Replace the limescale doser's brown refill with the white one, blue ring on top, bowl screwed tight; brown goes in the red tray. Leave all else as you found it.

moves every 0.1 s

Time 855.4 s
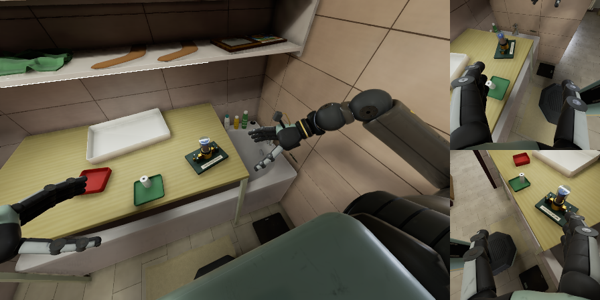C547 R528598340422562502505503600126t500425645i523574647m500574647r477574647e633573285 L420585282560556557561514422126t500576645i523426647m500426647r477426647e373593187

R500499499 L500499499
B504497499
B514489496
B527479492
B536472490
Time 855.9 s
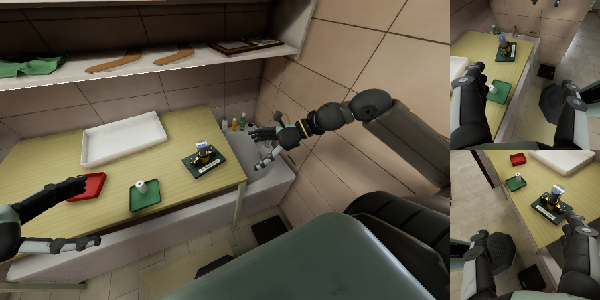C547 R528597341422563503505502600126t500425645i523574647m500574647r477574647e633573286 L421585283561555557561514422126t500576645i523426647m500426647r477426647e373593187

B538470489
B532474491
B521483494
hold
R497495489
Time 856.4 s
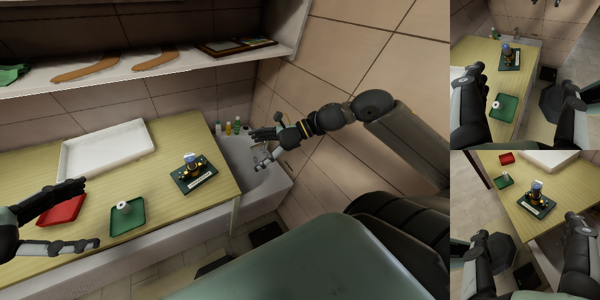C548 R528598338422562502505504600126t500425645i523574647m500574647r477574647e632573283 L420585280560556557561513422126t500576645i523426647m500426647r477426647e373594184

hold
hold
hold
hold
hold
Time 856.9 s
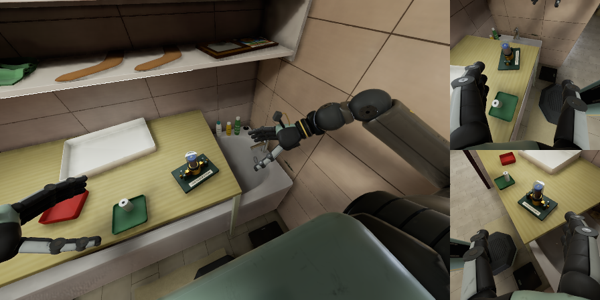C547 R528598340422562502505503600126t500425645i523574647m500574647r477574647e633572285 L420585282560556557561513422126t500576645i523426647m500426647r477426647e373593186

hold
hold
hold
hold
Li500495498r500495498
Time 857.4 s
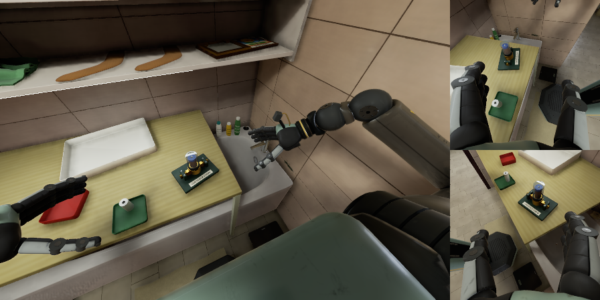C547 R528598340422562502505503600126t500425645i523574647m500574647r477574647e633573285 L420585282560556557561513422126t500576645i523426647m500426647r477426647e373593187

Li500485492r500485492
Li500481490r500481490
Li500478486r500478486
hold
Li500490492r500490492
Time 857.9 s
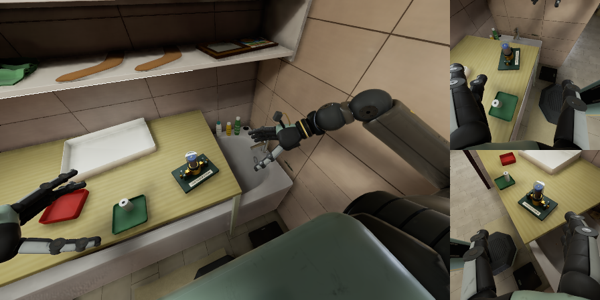C547 R528598340422562502505503600126t500425645i523574647m500574647r477574647e633573285 L420585282560556557561513422126t500576645i523401632m500426647r477401632e373593187

hold
Li500498498r500498498
hold
Re497507503
Re495513504
Re493516505
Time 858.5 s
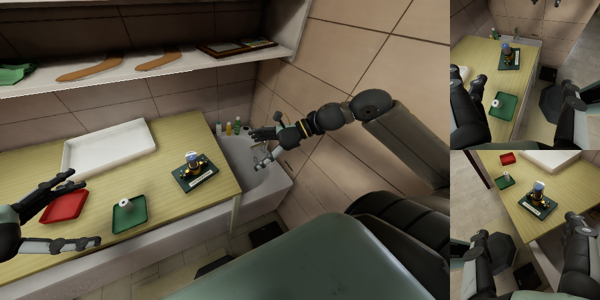C547 R528598340422562502505503600126t500425645i523574647m500574647r477574647e632576286 L420585282560556557561513422126t500576645i523398629m500426647r477398629e373593187

Re492517505
Re492517505
Re491518506
Re489518508
R499499500t500502500i500498500m500498500r500498500e489516509 L500500500501501502500t500498500m500502500
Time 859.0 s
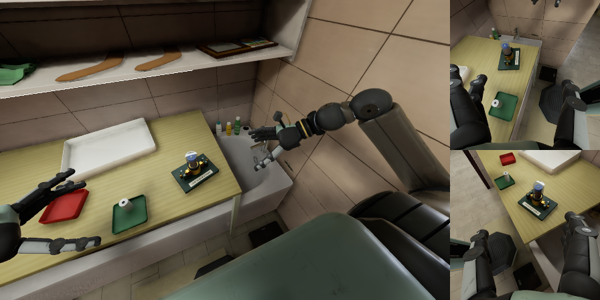C547 R528598340422562502505503600126t500425645i523574647m500574647r477574647e627586289 L420585282560556557561513422126t500576645i523398629m500426647r477398629e373593187

R492501501502499497500t500505500i500495500m500495500r500495500e491504515 L500503504506506508500t500495500m500506500e494484492
R485503503503497494500t500508500i500492500m500492500r500492500e497487520 L500505508511510514500t500492500m500509500e491472486
R483503503503497493500t500510500i500490500m500490500r500490500 L500506509512511515500t500490500m500510500e491470487
R484503503503497494500t500510500i500490500m500490500r500490500 L500506508511511514500t500490500m500510500e491470491
R484503503503498494500t500508500i500489500m500489500r500489500 L500506508510511513500t500491500m500510500e492475495
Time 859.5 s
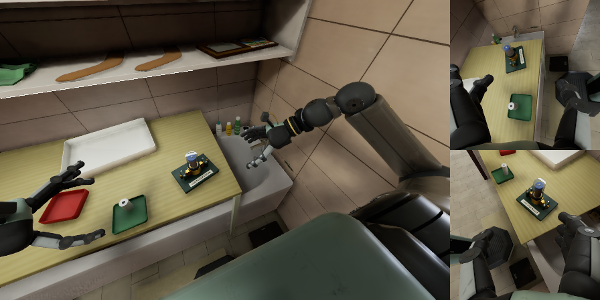C547 R521600342428569501501499600108t500436646i523562647m500562647r477562647e626579298 L420587286557560556542538417108t500564646i523398629m500439647r477398629e369580181

R485503503502498494500t500507499i500489499m500489499r500489499 L501505508510510513500t500493500m500511500e493480501
R485504504502498494500t500506499i500489499m500489499r500489499e488488525 L501505508510510513500t500494500m500511500
R483505504502498494500t500506500i500491500m500491500r500491500e477507530 L500506509509511514500t500494499m500511500
R480505504502497493500t500507499i500495500m500495500r500495500 L500507511509512515500t500493499m500511500
R479504505503496492500t500509499i500497500m500497500r500497500e467506536 L500508512510512516500t500492499m500511500
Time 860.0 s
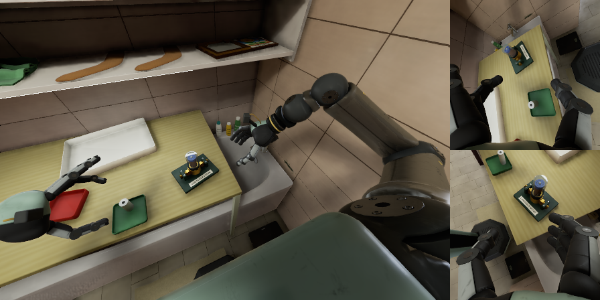C547 R512603344437578501496495600085t500445645i523547647m500547647r477547647e617575313 L420591292552565555511559420082t500555645i523398629m500455647r477398629e364568183

R478504505503496492500t500501500i500498500m500498500r500498500e471492533 L500508512510512516500t500492500m500505500
R477504504502497491500i500499500m500499500r500499500e474481531 L500508512510513516500t500491500m500505500
R476505504502497491500t500501500e471475531 L500510514510515518500t500491500m500504500
R473506506503496490500t500506500e466473532 L501512516510518520500t500491500e496432523
R472507507503495489500t500514500i500494500m500494500r500494500e461471531 L501513518510519521500t500500499e500439532
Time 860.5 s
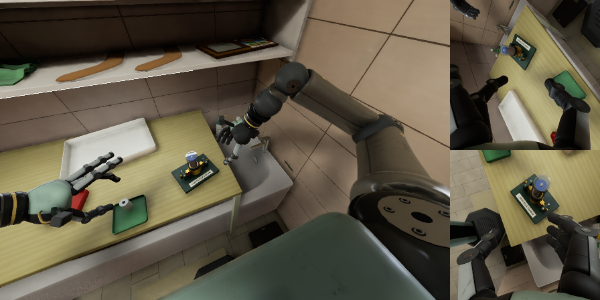C547 R499606348451587501487492599080t500448645i523546646m500546646r477546646e601565330 L420597300545572554468569435063t500543645i523398629m500463647r477398629e361540191

R466509509503494487500t500502500i500499500m500499500r500499500e449466532 L501515523511523525500t500491499i500503503m500518496r500503503e503443544
R458510510503493485500t500501500i500501500m500501500r500501500e435460533 L501518527513528530500t500498500i500499500m500501500r500499500
R453512511503492482500e421456528 L501520529513533533500t500496500m500496500
R452513511502491481500e412456518 L501520529513536534500i500499499m500492501r500499499
R454512510502490482500e411457506 L501518527512538533500
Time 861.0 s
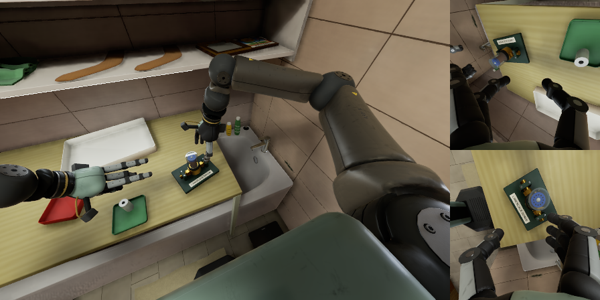C547 R477613353479598500471494595075t500453645i523545646m500545646r477545646e564544344 L420607314530582549411542483056t500539645i523398630m500465646r477398630e366513219

R456511509502491484500e412462495 L501516523510539531500
R466508507501492487500e426471488 L502511518508534526500t500499500
R478505505501494491500e447481487 L502508513506525519500e509499527
R488502502501497496500e470491491 L502504507503515511500e501507514
L501501501501506505500
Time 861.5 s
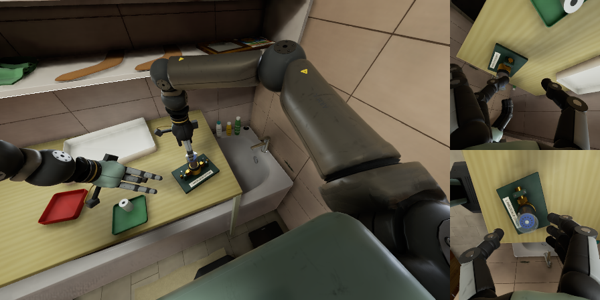C547 R461617357500600500458500591075t500453645i523545646m500545646r477545646e531529339 L420614324520587546407501538056t500538645i523399630m500465646r477399630e373508237

hold
hold
L502499500
hold
hold
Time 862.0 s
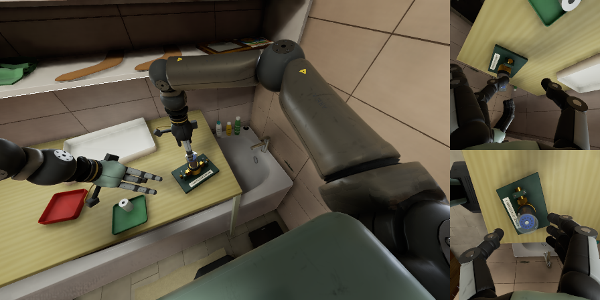C547 R461617358500600500458500591075t500453645i523545646m500545646r477545646e531529339 L420614324519587546408500539056t500538645i523399630m500465646r477399630e373508238

R502499499
hold
hold
L501499499
hold
R502501500t500502500i500497500m500497500r500497500
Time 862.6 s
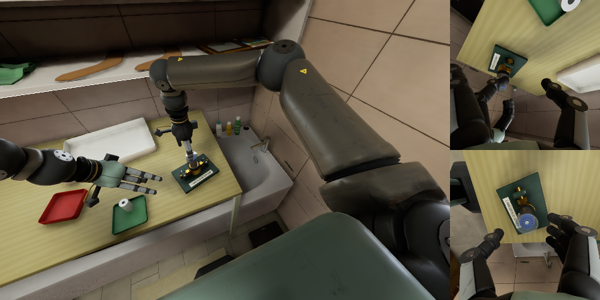C547 R461617357500600500458500591075t500453645i523545646m500545646r477545646e531529340 L420614324519587546408500539056t500538645i523399630m500465646r477399630e373508237

R503507502t500504500i500496500m500496500r500496500e497498499
R505514504i500496500m500496500r500496500e497498499
R506519504t500505500e497502500
R506524503t500500499i500499500m500499500r500499500e497510502
R504524502t500502500i500499500m500499500r500499500e496513502
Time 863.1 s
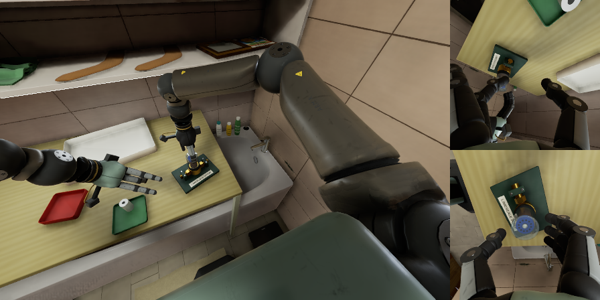C547 R463625359500600500458500591067t500457645i523542646m500542646r477542646e531531340 L420614324519587546408500539056t500538645i523399630m500465646r477399630e373508238

R502522500t500501500
R501519499t500501500
R501514499t500502500i500498500m500498500r500498500
R501508499t500505500i500494500m500494500r500494500
Rt500509500i500491500m500491500r500491500
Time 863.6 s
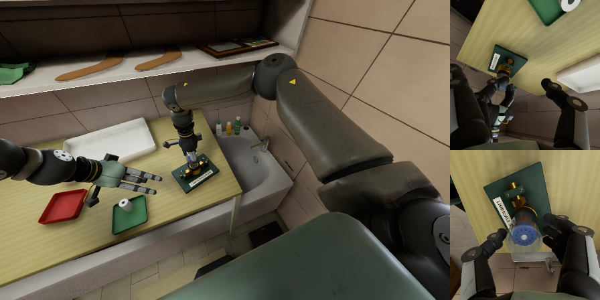C547 R463635360500600500458500591060t500460645i523538646m500538646r477538646e530536341 L420614324519587546408500539056t500538645i523399630m500465646r477399630e373508237

Rt500511500i500489500m500489500r500489500
Rt500511500i500489500m500489500r500489500
Rt500505499i500499500m500498500r500499500
Rt500514497i500496499m500494499r500496499
Rt500524492i500492498m500488497r500492498
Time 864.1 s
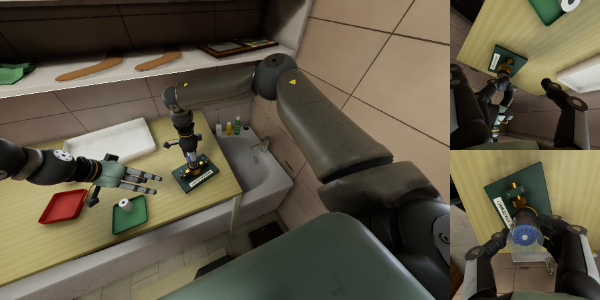C547 R463635359500600500458500591049t500467645i523528646m500533647r477528646e530536341 L420614324519587546408500539056t500538645i523399630m500465646r477399630e373508237

Rt500527490i500489497m500485496r500489497
R501499501500496500500t500528489i500491497m500482495r500491497
R501499501500490500500t500532488i500487497m500476494r500488497
R500498501501481500500
R500498501501472500500r500490498
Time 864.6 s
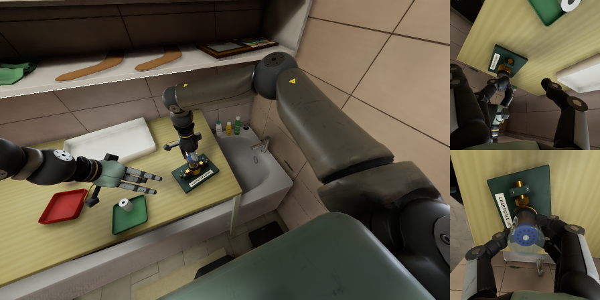C547 R463635359500600500441500581047t500469644i523525645m500533646r477523645e530535341 L419614324519587546408500539056t500538645i523399630m500465646r477399630e373508238

R500498501500460500500e493489496
R500498501500450500500
R500499501500444500500
R500498500501443500500e491485493
R500498500501443500500
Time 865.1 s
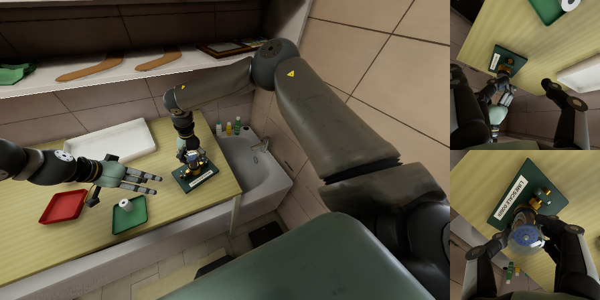C547 R463635360500600500400500500047t500469644i523525646m500533646r477524645e527528338 L419614324519587546408500539056t500538645i523399630m500465646r477399630e373508238

R500498500500443500500t500530489e492492495
R500498499500444500500e496498498
R500498499501444500500e497500499
R500498499501443500500e496501499
R501498499501444500500e497503500
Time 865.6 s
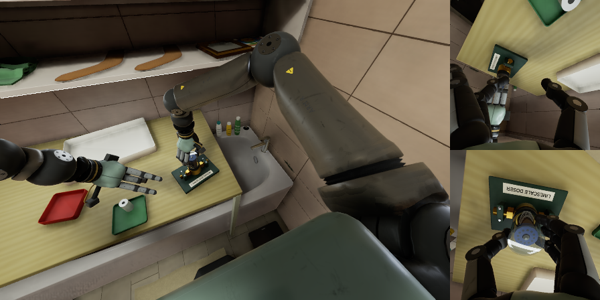C547 R463635360500600500442500419047t500469644i523525646m500533646r477524645e526526337 L420614324519587546408500539056t500538645i523399630m500465646r477399630e373508237

R501498498501444500500e498502500
R501498498501444500500e496500499
R501498498501445500500e497500499
R502498498501444500500e498502500
R502498498501444500500e497500499
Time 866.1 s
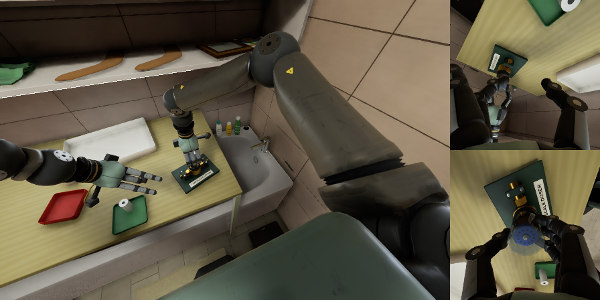C547 R463635360500600499550500414047t500469644i523524646m500533646r477524645e527526337 L420614324519587546408500539056t500538645i523399630m500465646r477399630e373508237

R502498499501444500500t500527491i500490497m500479495r500491497e497500499
R503498499501444500500t500513497i500495499m500490499r500496499e499504501
R503498499501445500500t500499500i500500501m500500501r500500501e499501500
R503499500501456501500i500501500m500501500r500501500e500503501
R502499500501472501500r500501500
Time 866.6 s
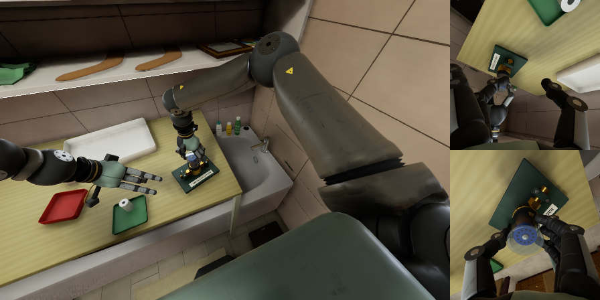C547 R463634360500600500599500487051t500466645i523525646m500534647r477524646e526526337 L420614324519587546408500539056t500538645i523399630m500465646r477399630e373508238

R502499500500491500500t500501499i500501499m500501499r500501499
R502499500500507500500t500500499i500503500m500502500r500503500
R502499500500526500500t500496500i500507500m500506500r500508500
R502499500500544500500t500492500i500512501m500508500r500514501
R502499500500553501500t500491501i500511501m500505500
